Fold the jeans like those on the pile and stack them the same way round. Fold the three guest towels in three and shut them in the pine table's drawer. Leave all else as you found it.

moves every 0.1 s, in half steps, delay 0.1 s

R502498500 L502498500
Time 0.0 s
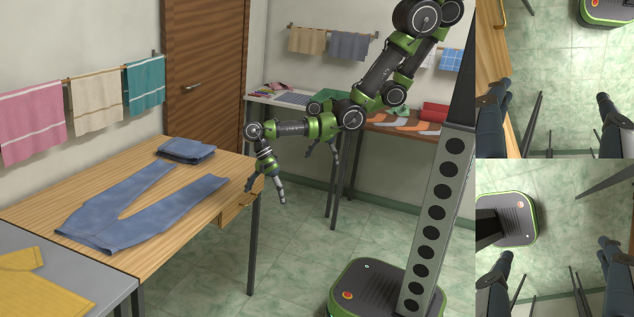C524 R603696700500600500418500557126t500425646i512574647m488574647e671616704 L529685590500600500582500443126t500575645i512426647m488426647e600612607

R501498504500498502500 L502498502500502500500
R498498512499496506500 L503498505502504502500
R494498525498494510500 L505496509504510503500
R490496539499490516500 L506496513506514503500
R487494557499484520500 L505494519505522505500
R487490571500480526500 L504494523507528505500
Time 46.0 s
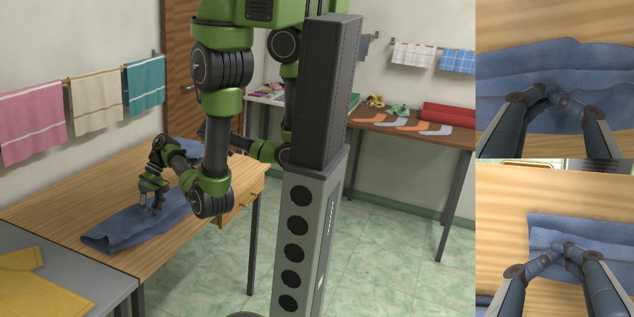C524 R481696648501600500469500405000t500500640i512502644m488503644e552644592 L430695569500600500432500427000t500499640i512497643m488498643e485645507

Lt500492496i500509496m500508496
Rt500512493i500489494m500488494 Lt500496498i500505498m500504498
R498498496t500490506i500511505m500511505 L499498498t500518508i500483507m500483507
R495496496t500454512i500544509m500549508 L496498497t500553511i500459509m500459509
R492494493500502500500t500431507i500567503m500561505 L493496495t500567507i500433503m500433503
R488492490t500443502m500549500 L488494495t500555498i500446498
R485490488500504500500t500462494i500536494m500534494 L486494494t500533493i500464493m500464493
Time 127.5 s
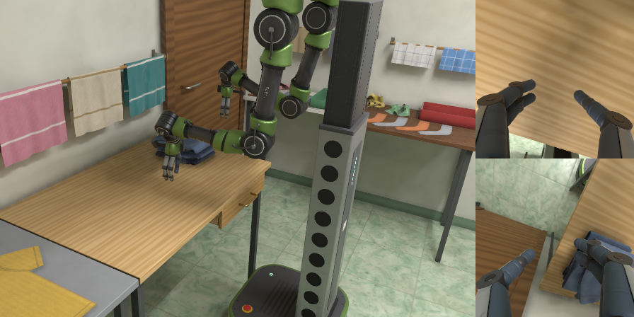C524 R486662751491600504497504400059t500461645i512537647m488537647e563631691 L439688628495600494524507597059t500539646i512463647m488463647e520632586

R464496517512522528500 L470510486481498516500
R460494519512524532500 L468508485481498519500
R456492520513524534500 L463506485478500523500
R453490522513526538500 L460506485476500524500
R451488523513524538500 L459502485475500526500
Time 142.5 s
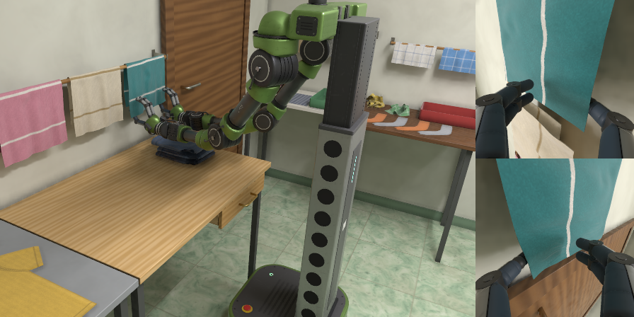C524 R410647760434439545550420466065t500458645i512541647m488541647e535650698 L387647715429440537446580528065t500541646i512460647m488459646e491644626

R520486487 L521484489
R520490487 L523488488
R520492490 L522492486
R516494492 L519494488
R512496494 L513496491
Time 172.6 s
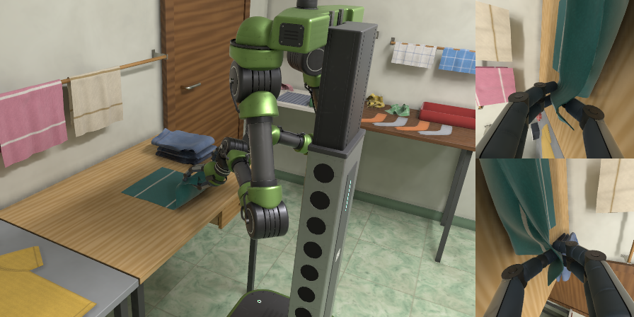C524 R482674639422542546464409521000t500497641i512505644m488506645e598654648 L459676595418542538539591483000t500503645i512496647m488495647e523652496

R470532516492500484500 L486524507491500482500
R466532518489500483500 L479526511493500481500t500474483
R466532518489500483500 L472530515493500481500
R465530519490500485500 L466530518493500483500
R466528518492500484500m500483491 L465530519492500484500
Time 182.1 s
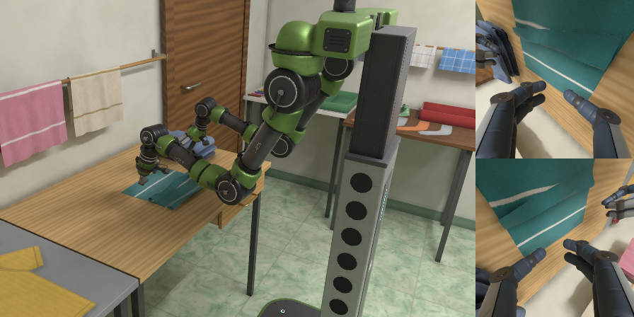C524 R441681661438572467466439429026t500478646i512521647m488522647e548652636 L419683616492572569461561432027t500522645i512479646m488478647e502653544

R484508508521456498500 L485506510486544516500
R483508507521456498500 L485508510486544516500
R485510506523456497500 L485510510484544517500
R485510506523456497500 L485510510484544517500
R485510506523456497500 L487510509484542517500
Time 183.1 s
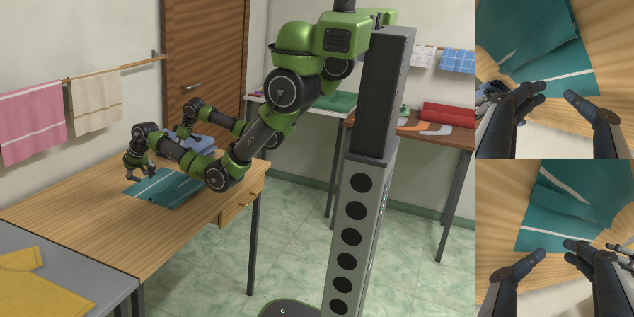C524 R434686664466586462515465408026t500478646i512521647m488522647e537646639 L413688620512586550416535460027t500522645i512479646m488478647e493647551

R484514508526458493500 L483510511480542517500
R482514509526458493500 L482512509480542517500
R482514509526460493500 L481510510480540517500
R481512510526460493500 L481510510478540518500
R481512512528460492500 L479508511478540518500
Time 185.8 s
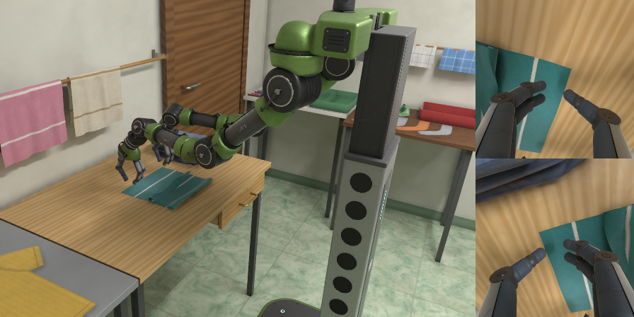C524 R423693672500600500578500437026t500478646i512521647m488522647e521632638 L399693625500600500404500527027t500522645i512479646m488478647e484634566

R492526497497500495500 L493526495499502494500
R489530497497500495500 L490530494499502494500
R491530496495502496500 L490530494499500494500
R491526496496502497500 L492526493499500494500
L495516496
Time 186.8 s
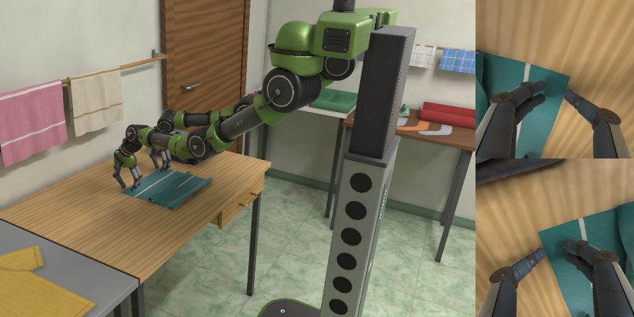C524 R420701672504600497578495437026t500478646i512521647m488522647e513622640 L397701624505600499404505528027t500522645i512479646m488478647e478627568

hold
hold
R505494497
R508494498 L505496497
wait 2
L504498498
R504496498
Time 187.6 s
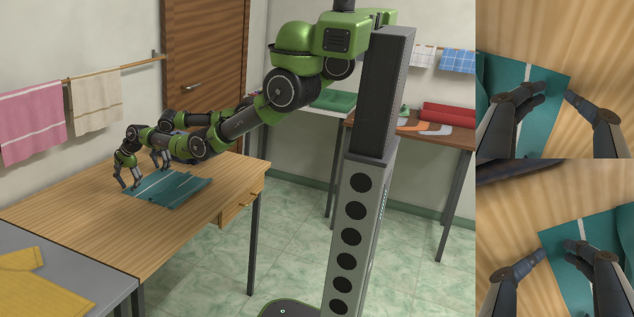C524 R421701671504600497578495437026t500478646i512521647m488522647e514623640 L397701624505600499404505528027t500522645i512479646m488478647e479628567

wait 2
R504498498
R504502498 L504502498
R504504500 L504504498
R504506500 L504508498
R504508500 L504508498
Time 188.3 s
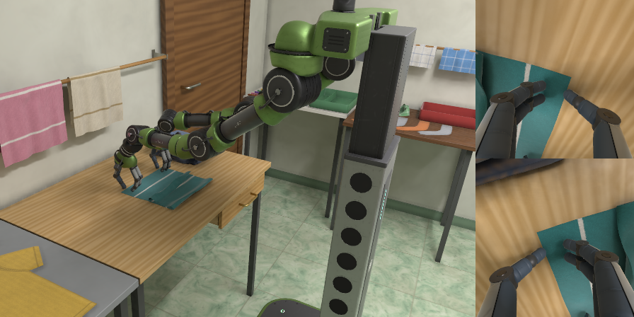C524 R420701671504600497578495437026t500478646i512521647m488522647e513623640 L397701624505600499404505528027t500522645i512479646m488478647e478628567

R505508497 L504508498
R505508497 L504508498
Rt500499500
Lt500501501
hold
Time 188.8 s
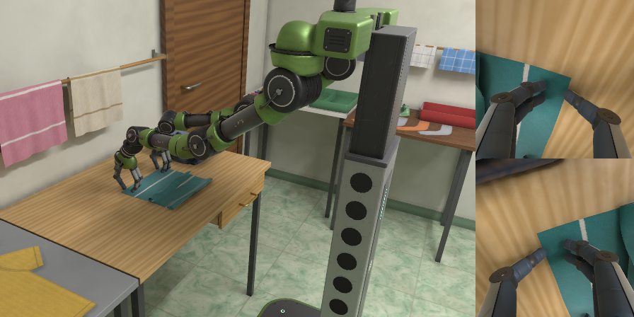C524 R420702671504600497578495437026t500478645i512521647m488522647e513622640 L397702624505600499404505528026t500522645i512479646m488478647e478627568

Rt500499501 Lt500502501
R505506497t500498501
Rt500499501i500498500m500499500 Lt500500501m500501499
R509508495t500506498i500493498m500493498 L507506496t500493498i500506499m500507498
R510508493t500513495i500488496m500488496 L511506494t500486495i500511497m500512496
R511506492t500522490i500483493m500482493 L512506494t500478490i500518494m500518494
R513504491t500523489i500482492m500482492 L513504495t500478489i500519493m500518493
R512500494i500486495m500486495 L512502496t500484492i500515494m500514494
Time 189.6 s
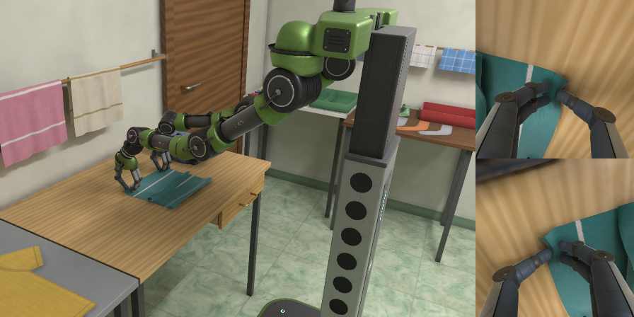C524 R421703671504600497578495437003t500490640i512511643m488511643e513623640 L397703624505600499404505528003t500508640i512488644m488489643e479628567

R511500494t500512495i500489496 L512500496m500513495
R511500494i500489496m500489496 L511502494
R511504494t500513495i500488496m500488496 L511504494i500512495m500514495
R511506494t500514494m500487495 L509506495t500485493i500513495
Rt500514493i500487495
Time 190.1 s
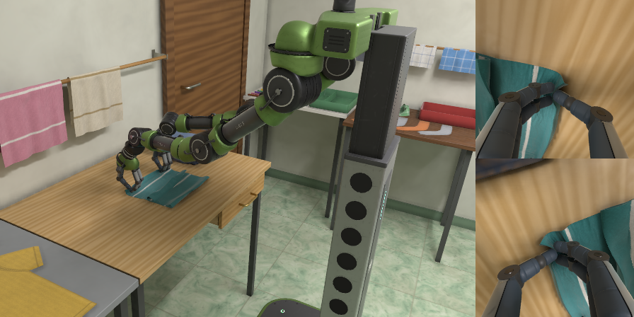C524 R422703670504600497578495437000t500495639i512506643m488507643e515626639 L399703623505600499404505528000t500507640i512491643m488491643e480630566

Rt500515492i500487494m500486494 Lm500514494
Ri500486494 L505508497t500484492i500513494m500515494
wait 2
R508502498500500500500t500516492 L507502496i500514494
R508496498 L507496496498500501500
R509486495501500502500 L507486496499500503500
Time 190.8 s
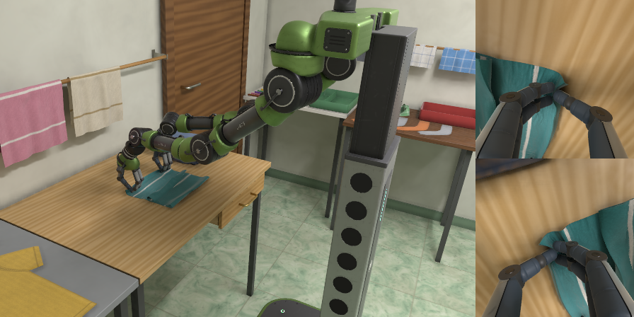C524 R423703670504600497578495437000t500495640i512505643m488506643e516627639 L399703623505600499404505528000t500507640i512492643m488491644e481630566

R509476495i500486493m500485493 L507476496
R509468495504500503500t500516491i500485493 L509468495502500504500t500483491m500516493
R507462496 L509464495502500504500
R509464495504500503500 L509464495500500504500
R507464496t500517491 L507464496
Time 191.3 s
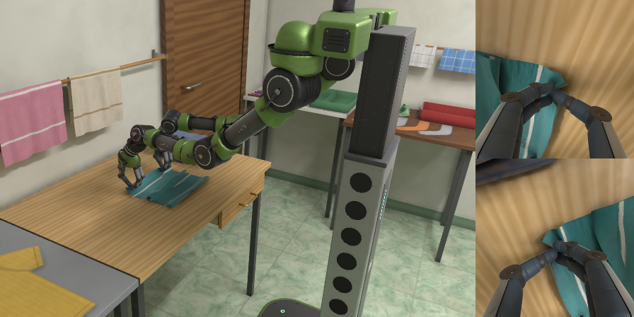C524 R424699669503600498578497437000t500495641i512506644m488506644e520631638 L400699623503600499404503528000t500507641i512492644m488491645e483634564

R507466496502500504500 L505464497500500504500
R507466496 L505464497
R507470496i500484492m500484492 L505470497
R505476497501500502500t500517490 L505476497
R505484497 Lm500517492
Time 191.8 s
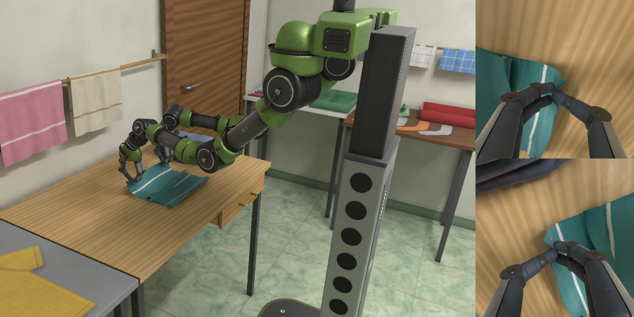C524 R424693669501600499578499437000t500495641i512506644m488507644e522634637 L401693622501600500404501528000t500506641i512492644m488491645e486636563

hold
hold
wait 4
R500500500
hold
hold
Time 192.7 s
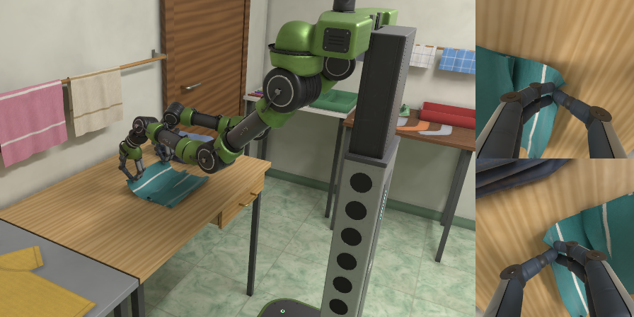C524 R425691668500600500578500437000t500495641i512506644m488507644e523635636 L401691622501600499404501528000t500506641i512492644m488491645e486637563

hold
hold
R504490498 L505490497501500502500
R507480496501500502500 L507478496502500504500
R511464494502500504500 L511464494503500505500
R514448493504500507500 L512448494504500507500
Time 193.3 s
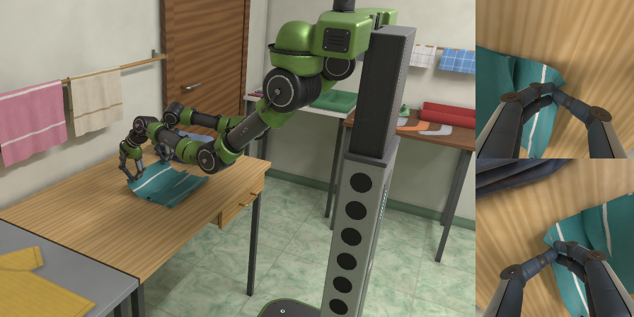C524 R425690668500600500578500437000t500495641i512506644m488507644e523635636 L402690622500600500404500528000t500506641i512492644m488491645e486637563

R518430491505500509500 L516432492505498509500
R521416489505500509500 L521418489506498511500
R525406487506500511500 L525406487506498511500
R528400485507500510500 L528400485506500511500
R532398483506502512500 L531396486506498512500
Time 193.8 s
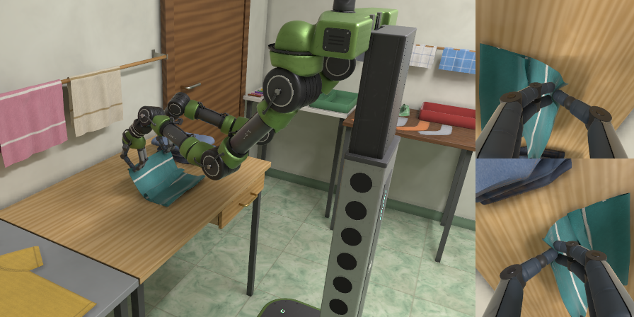C524 R428677667494600503578506437000t500496641i512506644m488507644e527639634 L404677621494600503404493527000t500506641i512492644m488491645e490641560

R535396484506502512500 L533398485506498512500
R536396483506504512500 L535398484506496512500
R536396483506504512500 L535398481506496512500i500514493
R537398481506504512500 L539398480506496512500
R539400480505504513500 L541400479506496512500
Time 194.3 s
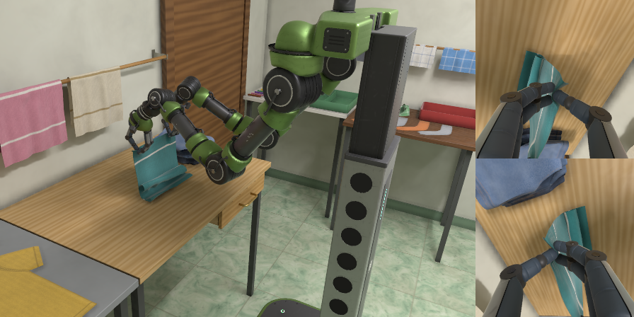C524 R434656664486599508576516436000t500496641i512506644m488507644e531643632 L410656618485599508405484525000t500506641i512492644m488491645e494644559

R541400479505506513500 L541400479508496511500
R541400479505506513500 L543400478508494511500
R543400478506506512500 L543400478508494511500
R543402478506504512500 L544400477507494514500
R544402477506504512500 L544402477507496514500
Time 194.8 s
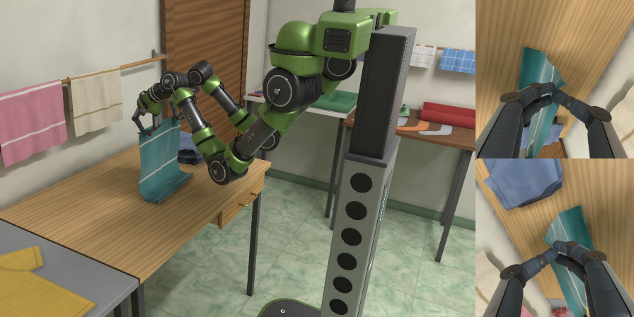C524 R441637660477596512571526435000t500496641i512506644m488507644e531643630 L418637614476596513406474520000t500506641i512492644m488491645e496645560

R546402476505504513500 L546404476506496512500t500483491
R548404475505504513500 L549404477506496512500
R550406474505504513500 L551406476506496512500
R551406473506502512500 L554406474506498512500
R551406473506502512500 L553408472508498511500
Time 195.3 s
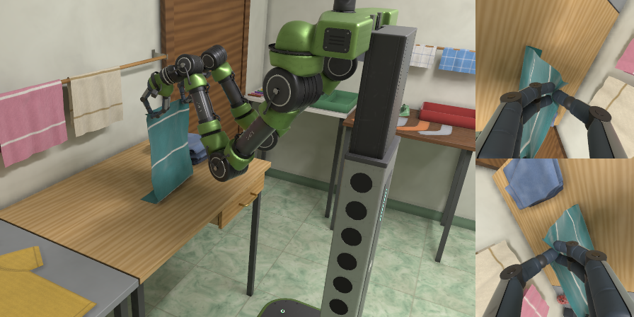C524 R450617655468593517567535434000t500496641i512506644m488507644e529642628 L427617610467593517408464516000t500506641i512492644m488491645e496643563

R551410473506502512500 L553410472508498511500
R551418473506502511500 L551418473506498511500
R546428476505502509500 L546428476505500509500
R542440480505502509500 L541440479504500507500
R533454485 L532454483503500505500
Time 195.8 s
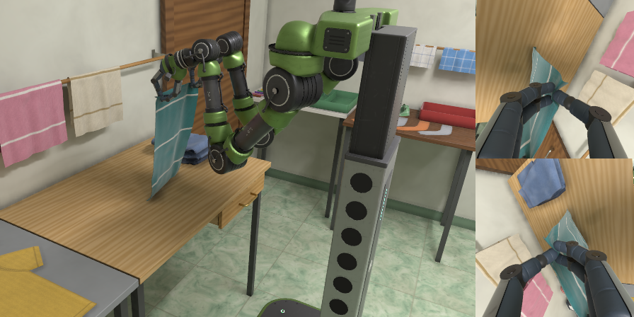C524 R459600650461589521563543435000t500496641i512506644m488507644e524638625 L436600605459589521411456513000t500506641i512492644m488491645e495639569

R523466488503500505500 L523466488502498504500
R514480493 L514480493
L509490495501500502500
L505496497
hold
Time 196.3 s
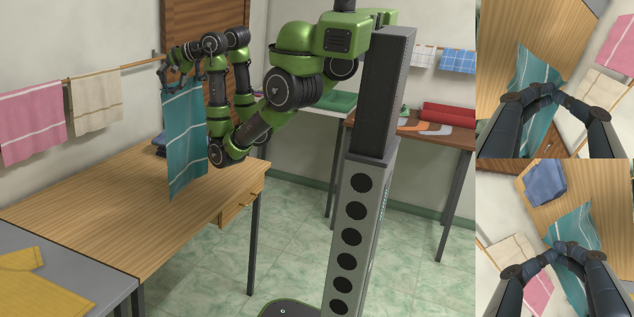C524 R463594648458588522561546436000t500496641i512506644m488507644e522635623 L440594602457588522412454512000t500506641i512492644m488491645e494636572

hold
hold
hold
hold
hold
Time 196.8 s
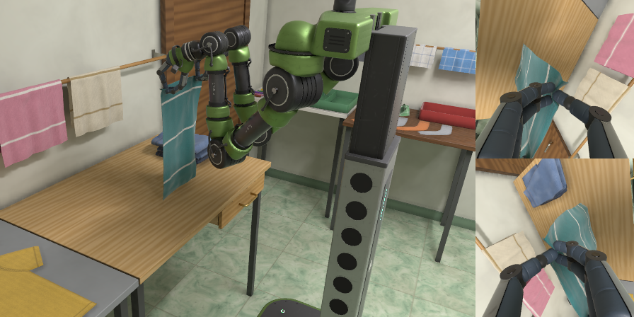C524 R463594648458588522561546436000t500496641i512506644m488507644e521635623 L441594602457587522412454512000t500506641i512492644m488491645e494636572

hold
hold
hold
hold
hold
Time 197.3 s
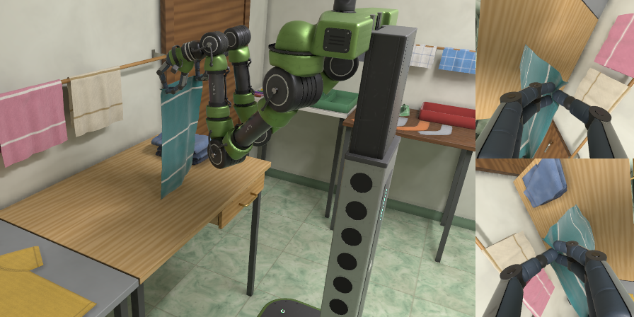C524 R463594648458588522561546436000t500496641i512506644m488507644e521635623 L441594602457587522412454512000t500506641i512492644m488491645e494636572

hold
hold
hold
hold
hold
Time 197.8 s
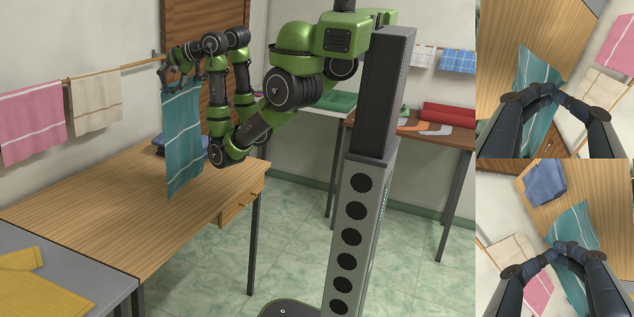C524 R463594648458588522561546436000t500496641i512506644m488507644e521635623 L441594602457587522412454512000t500506641i512492644m488491645e494636572

hold
hold
hold
hold
hold
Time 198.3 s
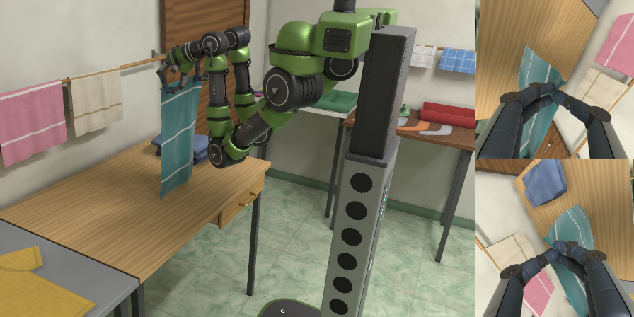C524 R463594648458588522561546436000t500496641i512506644m488507644e521635623 L441594602457587522412454512000t500506641i512492644m488491645e494636572

hold
hold
hold
hold
hold
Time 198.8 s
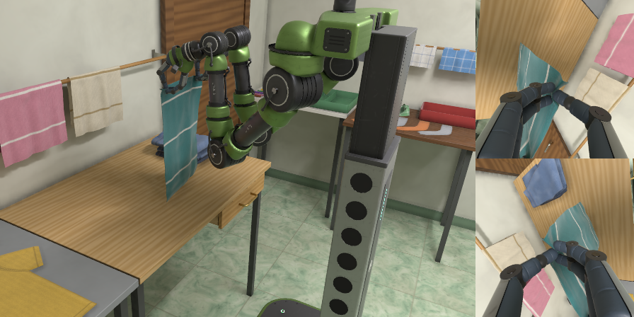C524 R463594648458588522561546436000t500496641i512506644m488507644e521635623 L441594602457587522412454512000t500506641i512492644m488491645e494636572

hold
hold
hold
hold
hold
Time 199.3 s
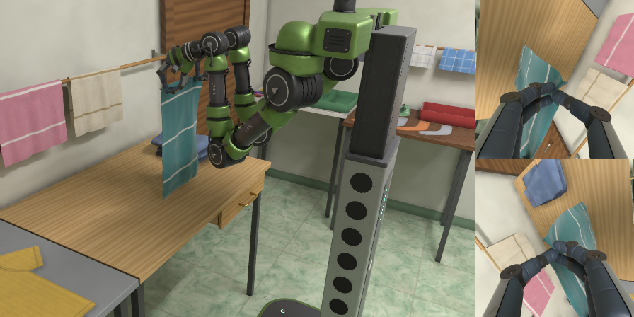C524 R463594648458588522561546436000t500496641i512506644m488507644e521635623 L441594602457587522412454512000t500506641i512492644m488491645e494636572

hold
hold
hold
hold
hold
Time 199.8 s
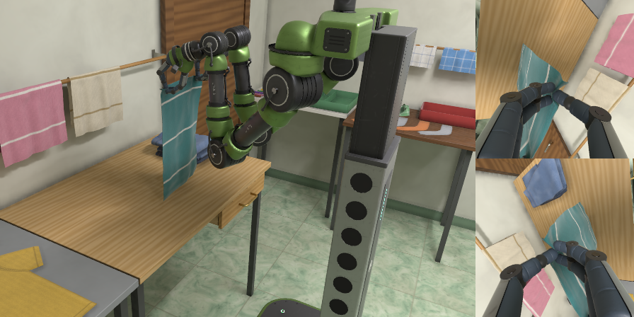C524 R463594648458588522561546436000t500496641i512506644m488507644e521635623 L441594602457587522412454512000t500506641i512492644m488491645e494636572

hold
hold
hold
hold
hold
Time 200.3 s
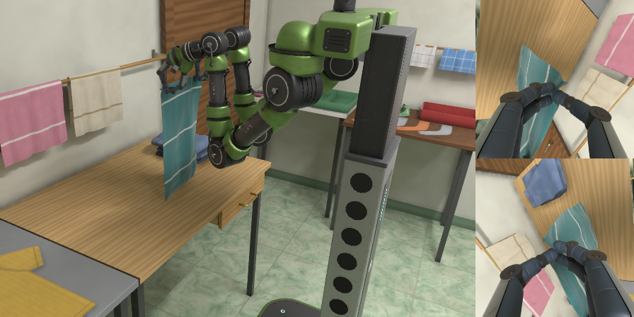C524 R463594648458588522561546436000t500496641i512506644m488507644e521635623 L441594602457587522412454512000t500506641i512492644m488491645e494636572

hold
hold
hold
hold
R507498496 L505498497
R512498494 L509498495
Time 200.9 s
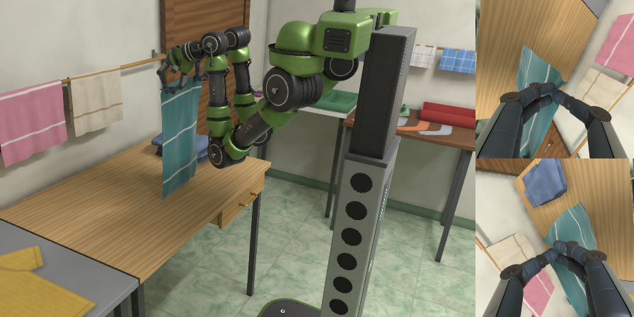C524 R463594648458588522561546436000t500496641i512506644m488507644e521635623 L441594602457587522412454512000t500506641i512492644m488491645e494636572

R523498488498502501500 L518498491
R530498484 L525498487500498500500
R537500481 L530500484
R543500479 L535500481
R547502478498502501500 L539502480501498497500
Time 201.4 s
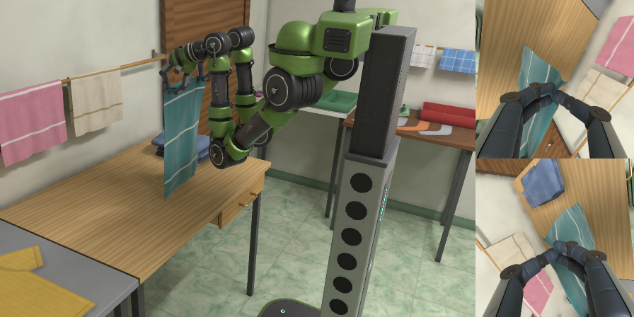C524 R467594646457588522560546435000t500496641i512506644m488507644e522636621 L444594601457587522412454512000t500506641i512492644m488491645e495637572

R548504475 L543502478
R546508476498504501500 L544506477i500515493
R544510477 L544510477502498499500
R535514481 L535514481
R525516487 L525516487
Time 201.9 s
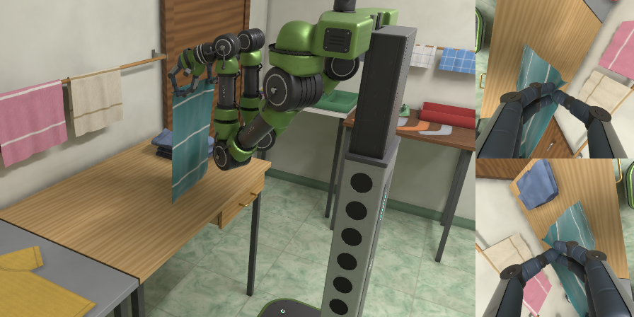C524 R476595642457588522559546433000t500496641i512506644m488507644e525639618 L451595597457588522412454511000t500506641i512492644m488491645e499639572

R512520494 L512522494
R504526500 L504528498
R496534502499500498500 L498534501
R493538504 L493536504
R486540507 L486538507497502499500
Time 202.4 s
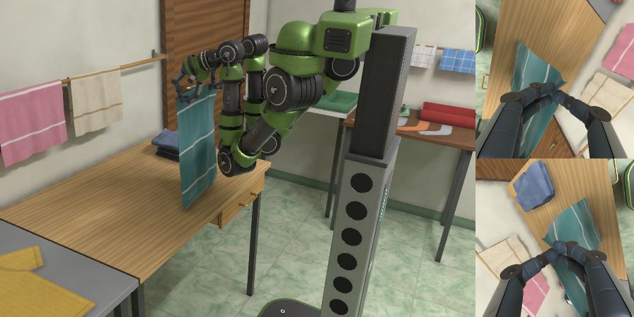C524 R478599640457588522559545433000t500496641i512506644m488507644e530643617 L454600595457588522411455510000t500506641i512492644m488491645e503643569

R479540511500498500500 L477540512
R465542519501498497500 L465544519497502499500
R452548525501496497500 L451548523497502499500
R442556532 L442556531
R437564535501496497500 L434562534497504499500
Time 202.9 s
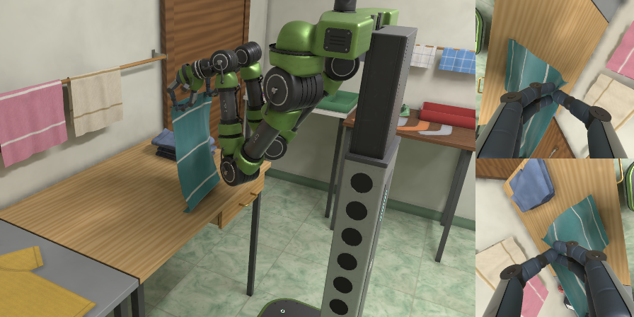C524 R473608643459588522560544434000t500496641i512506644m488507644e536647619 L448608598458588521411455512000t500506641i512492644m488491645e505648562

R435568536 L433568535
R434572534499496498500 L434572534499504498500
R434574534 L434574533
R434574534500496500500 L435574532500504500500
R434574534502498499500 L434574533498504501500
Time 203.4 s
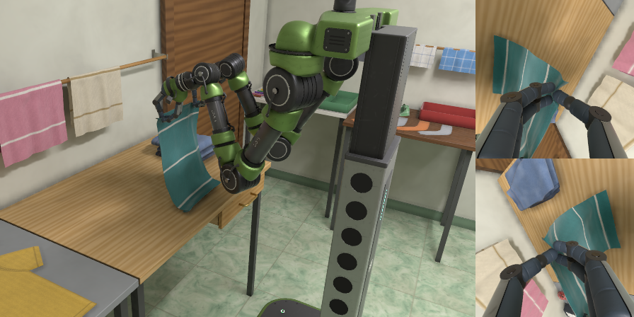C524 R459622650460589521563543435000t500496641i512506644m488507644e541650624 L435622605460589521411457514000t500506641i512492644m488491645e506651556

R434574534502496499500 L434574534
R434574534 L434574534498502501500
R434574534501496497500 L434574534497504499500
R434572534 L434572534
R434572534 L434572533
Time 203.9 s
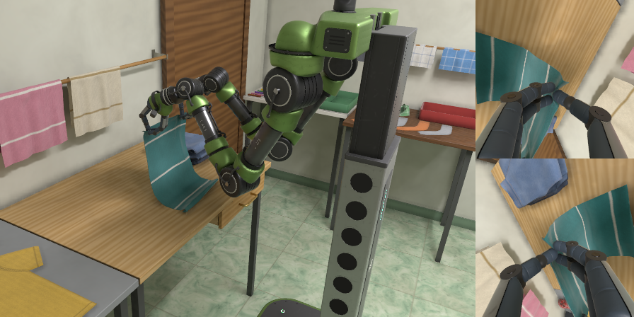C524 R446637657461590520565542437000t500496641i512506644m488507644e543651626 L421637612461590520411458517000t500506641i512492644m488491645e505652553

R434572534499498498500 L434572534499502498500
R434572534499496498500 L434572534499504498500
R435572536501496497500 L434572534497504499500
R436570533 L435572532497504499500
R442564531501498497500 L442564531
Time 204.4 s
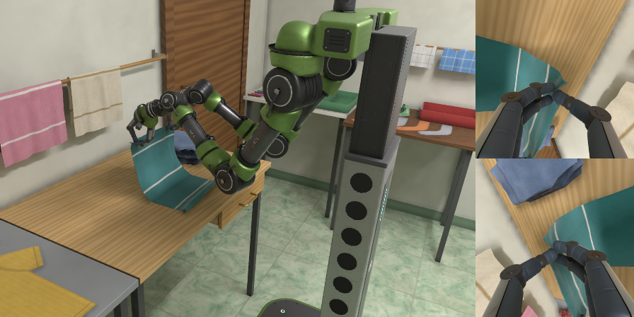C524 R432652664463591519567541438000t500496641i512506644m488507644e540649629 L408652619463591519411459520000t500506641i512492644m488491645e501649554

R450554526499498498500 L450554526
R463540519 L463540519500502500500
R475528513 L474528511
R486516507 L486516507
hold
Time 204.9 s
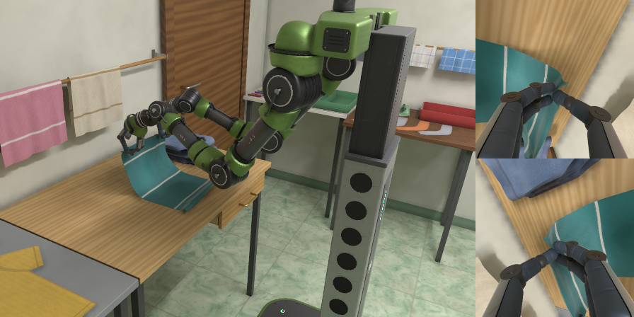C524 R422662669464591518569539439000t500496641i512506644m488507644e535646631 L398663624464591519411460521000t500506641i512492644m488491645e496646557

hold
L502498499
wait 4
R498500501 L498502501
R493504504501500502500 L493504504
R485510510 L482510509501500502500
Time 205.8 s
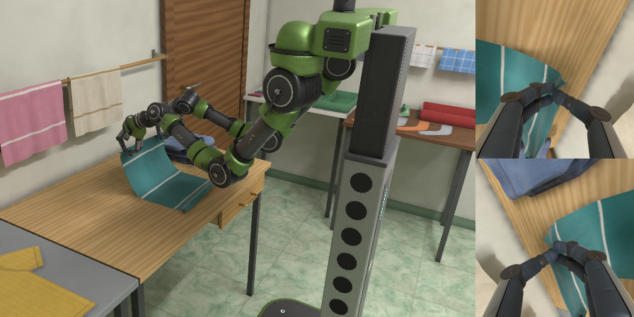C524 R421664670464591518569540439000t500496641i512506644m488507644e534645632 L397664625464591519411460522000t500506641i512492644m488491645e496646557

R478514514504498503500 L474514511500500504500
R471518518505498504500 L467518515501500506500
R468520517 L466520518503500505500
R465520519503500505500 L463520519503500505500
R465516519504500507500 L463518519503500505500
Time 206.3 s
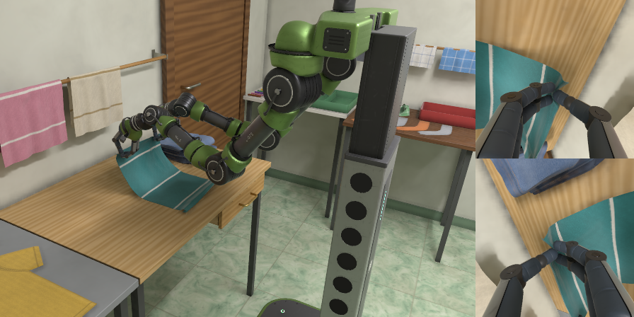C524 R416667673462590520568542440000t500496641i512506644m488507644e532643633 L391667627462590520412458521000t500506641i512492644m488491645e493644559

R464514521504500507500 L461516520504500507500
R464514521504500507500 L461514520504502507500
R461512520504498507500 L461512520504502507500
R461512520 L461510520502502508500
R459510521503498505500 L461510520
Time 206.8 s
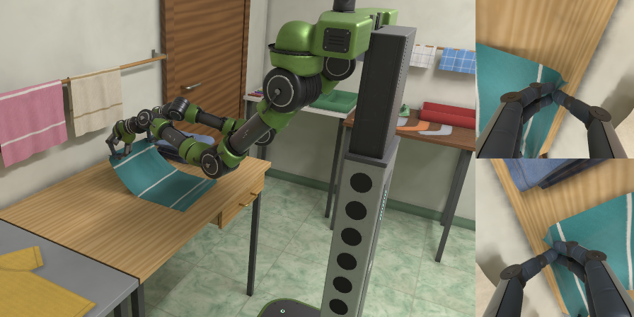C524 R408670677458588522567546441000t500496641i512506644m488507644e527639634 L383670632458588522414454521000t500506641i512492644m488491645e488639562

R461510520505498506500 L459510521502502508500
R461508520 L460508519
R465506519505498504500 L464506517503502505500
R472502515503498505500 L472502515503502505500
R481500510 L481502510
